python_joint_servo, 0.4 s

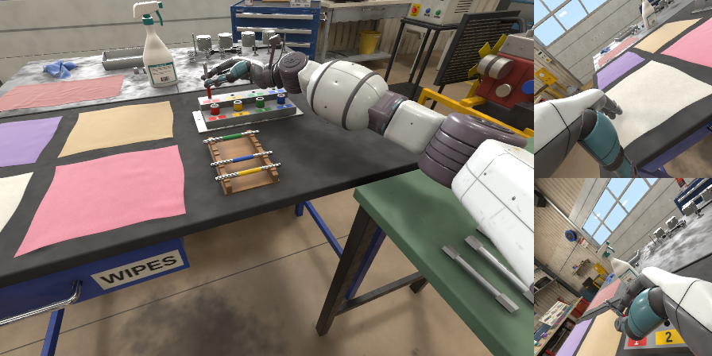R joints 110 36 -69 63 136 -33 17, 1016 -82 966, -4 97 -24, 100 5 0, 9, tips 22 42 153, 30 70 155, 6 71 155. L joints 34 60 32 117 64 -90 9, 598 579 891, 0 0 -100, -100 0 0, 119, tips 21 13 152, 30 -130 154, 6 -130 154. Torso joints 276. Base. Head -17 41. Camera 259 -25 1233, 72 -22 -66, -30 -96 0
right.servo_j([1.918, 0.620, -1.205, 1.107, 2.381, -0.580, 0.288])
right.gripper.move(0.009)
right.move_thumb(0.022, 0.042, 0.153)
right.move_index(0.030, 0.070, 0.155)
right.move_middle(0.006, 0.071, 0.155)
left.servo_j([0.598, 1.042, 0.551, 2.033, 1.123, -1.579, 0.149])
left.gripper.move(0.119)
left.move_thumb(0.021, 0.013, 0.152)
left.move_index(0.030, -0.130, 0.154)
left.move_middle(0.006, -0.130, 0.154)
torso.move(0.276)
base.move(0.000, 0.000, 0.000)
head.move(-0.301, 0.719)

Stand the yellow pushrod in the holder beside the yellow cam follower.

right.gripper.move(0.031)
right.move_thumb(0.021, 0.032, 0.153)
right.move_index(0.030, 0.083, 0.155)
right.move_middle(0.006, 0.083, 0.155)
